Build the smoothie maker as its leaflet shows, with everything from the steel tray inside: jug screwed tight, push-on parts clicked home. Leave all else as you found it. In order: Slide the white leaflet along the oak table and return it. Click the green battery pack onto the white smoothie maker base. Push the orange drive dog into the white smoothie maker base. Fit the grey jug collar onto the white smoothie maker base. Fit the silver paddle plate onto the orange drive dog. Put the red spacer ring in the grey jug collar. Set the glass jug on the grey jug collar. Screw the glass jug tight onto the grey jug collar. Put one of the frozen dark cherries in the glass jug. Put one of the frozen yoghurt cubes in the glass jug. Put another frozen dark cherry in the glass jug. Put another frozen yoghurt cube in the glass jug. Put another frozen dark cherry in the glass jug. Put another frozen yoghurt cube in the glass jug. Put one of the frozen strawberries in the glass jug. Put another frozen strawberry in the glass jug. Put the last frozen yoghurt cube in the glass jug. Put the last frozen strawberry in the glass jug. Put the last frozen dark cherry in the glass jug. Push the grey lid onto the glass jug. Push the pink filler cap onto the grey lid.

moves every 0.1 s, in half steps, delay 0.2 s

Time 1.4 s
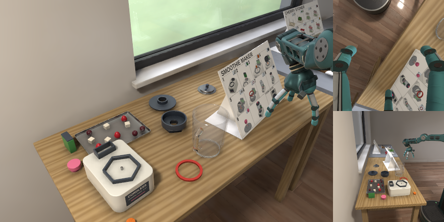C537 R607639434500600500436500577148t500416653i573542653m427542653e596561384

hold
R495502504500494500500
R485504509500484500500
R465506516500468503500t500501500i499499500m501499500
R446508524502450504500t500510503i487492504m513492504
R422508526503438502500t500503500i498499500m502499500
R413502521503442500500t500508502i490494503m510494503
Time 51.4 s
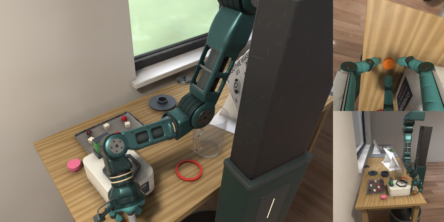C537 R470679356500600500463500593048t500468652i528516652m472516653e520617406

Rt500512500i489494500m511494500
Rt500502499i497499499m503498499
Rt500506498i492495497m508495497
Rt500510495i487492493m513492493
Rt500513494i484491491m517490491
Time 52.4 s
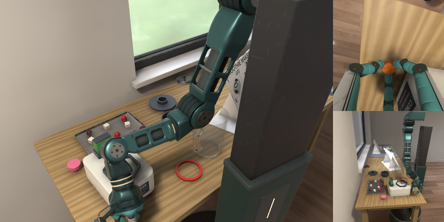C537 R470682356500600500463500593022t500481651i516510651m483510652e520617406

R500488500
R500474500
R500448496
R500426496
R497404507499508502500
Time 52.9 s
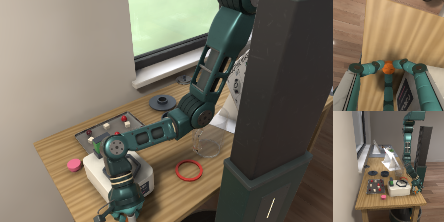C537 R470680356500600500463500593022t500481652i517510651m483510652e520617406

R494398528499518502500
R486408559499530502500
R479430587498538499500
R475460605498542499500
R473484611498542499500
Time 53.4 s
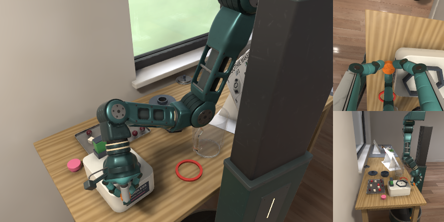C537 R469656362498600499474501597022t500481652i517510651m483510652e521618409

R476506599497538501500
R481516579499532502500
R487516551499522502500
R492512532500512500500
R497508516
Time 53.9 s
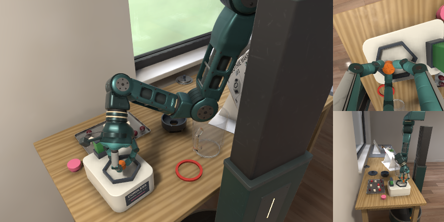C537 R463652387497600496508504600022t500481652i517510651m483510652e526620418

R497502505502502501500
R500500500
hold
hold
R500506500499500502500
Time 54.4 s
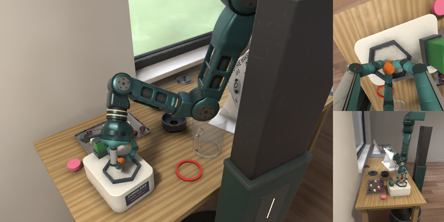C537 R462654391497600497514504599022t500481652i517510651m483510652e527620419

R500514500497500503500
R500516500
R500516500
R500514500
R500510500
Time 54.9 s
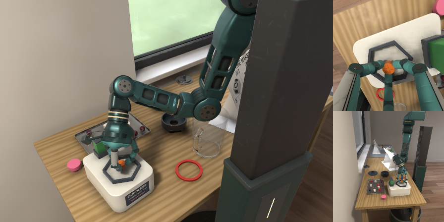C537 R461657391496600495514505599022t500481652i517510651m483510652e529621419

hold
hold
hold
R500512500t500517491i479489488m522487486
R500520500t500521488i475486484m526484482
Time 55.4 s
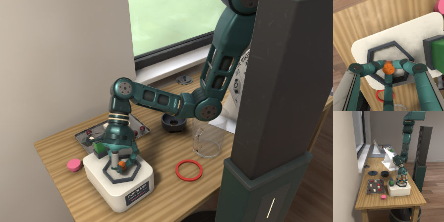C537 R462658391495600495514505599022t500481652i516509651m483510652e529621420

R500526500i475486484m527484482
R500526500i475486484m527484482
R500524500m527484482
Ri474485483
hold
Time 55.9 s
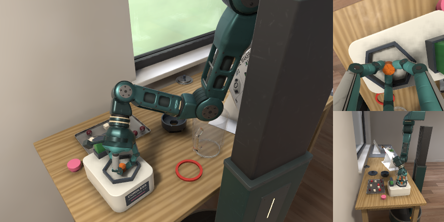C537 R462661391495600495514506599020t500482651i516509651m484509651e530621420

hold
R500510500
R500502500
R500496500
R500492500
R500492500
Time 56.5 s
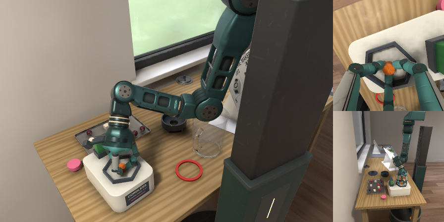C537 R461661391496600495514505599020t500482651i516509651m484509651e530621420

R500492500
hold
hold
Rt500515493i480488488m521488487
Rt500505498i493496497m508496497
Rt500499500i501500500m499500500
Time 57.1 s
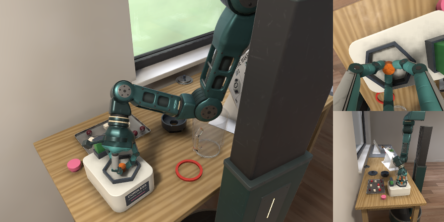C537 R461660391496600495514505599020t500482651i516509651m484510651e530621420

R500496500
Rt500499499i501501499m499501499
Rt500498499i501501499m499501499
Rt500495500i505503500m496502499
Rt500493501i505503501m495503500
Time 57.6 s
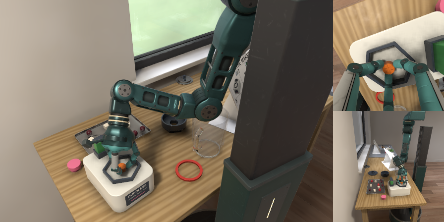C537 R461660391495600495514505599026t500480651i518510651m481511652e530621420

Ri505503501
Rt500497501
hold
Rt500499501
R500498500
R500484500
R501464503t500497500i503502501m497502501
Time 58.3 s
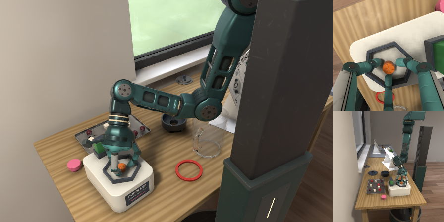C537 R461660391495600495514505599039t500472652i524514652m476514652e529621420

R506442516501508498500t500496500
R513432539501518498500t500497499
R522446576503532497500t500494500i506504500m494503500
R529470608504544495500t500498500i502501500m498501500
R526496629503552493500t500494500i506504499m494503499
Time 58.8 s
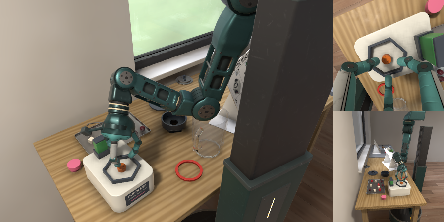C537 R462651393496600496518505598045t500469653i526515653m473515653e528621420

R519514635502554492500t500498500i502501500m498501500
R516524637503554495500t500493500i507504500m494504500
R514528636503554495500t500498500i502501500m498501500
R514528636503554497500t500493500i506504500m494504500
R514528636503554497500t500498500i502501500m498501500
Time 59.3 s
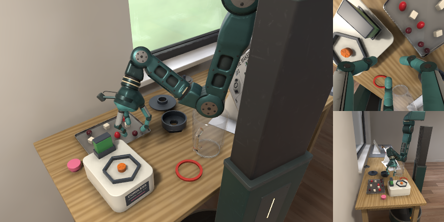C537 R468647423499600498556503583057t500463652i532518652m468518652e535622426

R516530637503554497500t500493500i506504500m494504500
R514530636503554499500t500498500i502501500m498501500
R515530639503554499500t500493500i506504500m494504500
R515528639504552500500t500498500i502501500m498501500
R516528637505552498500t500493500i506504500m494504500
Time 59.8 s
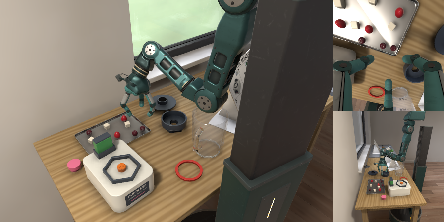C537 R472655462501600498591500542073t500455652i539522653m461522653e535621432

R517528636504552500500t500498500i502501500m498501500
R517528629504548500500t500493500i507504500m493504500
R516524618504542500500t500490500i510506500m490506500
R512518587504532500500t500485500i514508500m486508500
R508512554503522499500t500483500i515509500m485509500
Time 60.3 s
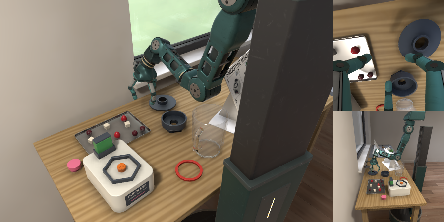C537 R476662497501600499600499497085t500449652i544525653m456525653e531618445

R504506524503510499500
R500502509t500493500
hold
hold
R500500500
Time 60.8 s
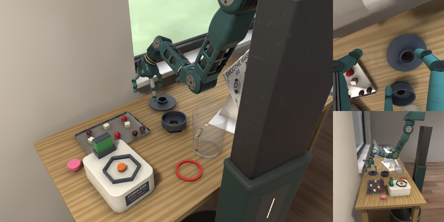C537 R478664511501600501598499480126t500429653i561535653m439535653e529616451

hold
B493500500
B480500499
B465500498
B453500497
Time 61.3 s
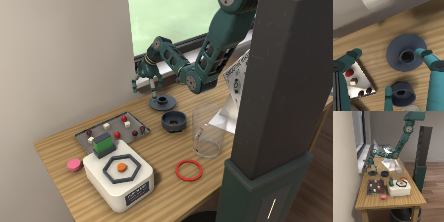C537 R479665510501600501598499480127t500428653i562536653m438536653e530616450

B444500496
B439500496
B438500496
B440500496
B446500496
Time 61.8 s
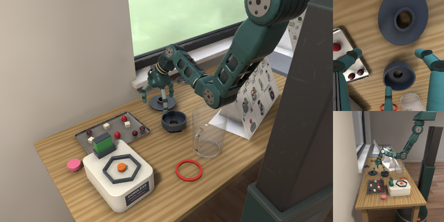C537 R493664485501600501598499479127t500428653i562536653m438536653e541616428

B456500497
B468500498
B482500499
hold
hold
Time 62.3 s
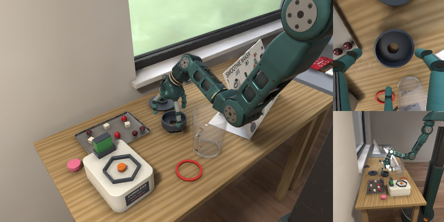C537 R505664464501600502598499478127t500428653i562536653m438536653e553616405

hold
hold
hold
hold
hold
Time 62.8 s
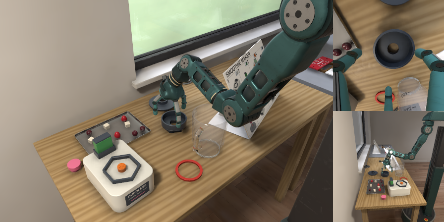C537 R504665465501600501598499478127t500428653i562536653m438536653e554616404

hold
hold
R503506519500508500500t500499500i502501500m498501500
R507512534500514500500
R507516538499518502500
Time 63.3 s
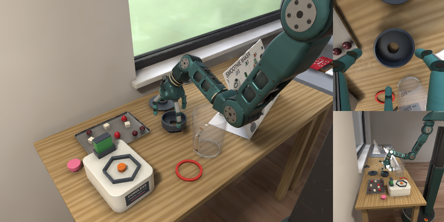C537 R504664465501600501598499478127t500428653i562536653m438536653e554616404

R505518537498516504500
R503512523499510502500
R500504509
hold
hold
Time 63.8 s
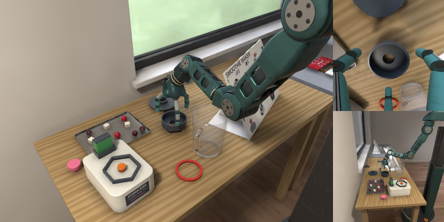C537 R506668473500600500594500466130t500427653i564537653m436537653e553613409

hold
hold
R500512500
R501526498
R502538496
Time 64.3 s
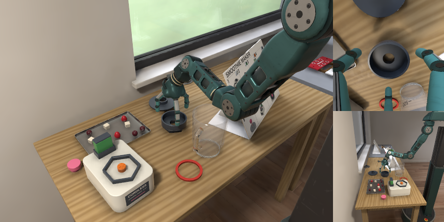C537 R506668473500600500594500466130t500427653i564537653m436537653e553613409

R502540496t500504500i499499500m501499500
R501532498t500509500i494496500m506496500
R500518500t500512500i491495500m509495500
Ri491495500m509495500
Rt500505500i491495500m509495500
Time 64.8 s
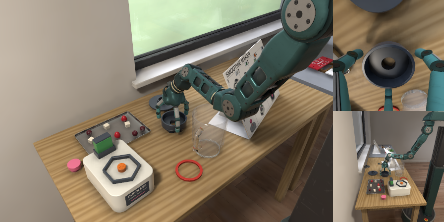C537 R506677473500600500594500466121t500433653i560535653m440535653e553614409

R500500500t500493500i499500500m501500500
Rt500500501i492495501m508495501
Rt500508501i483490500m517490500
Rt500515500i478487499m522487499
Rt500512500
hold
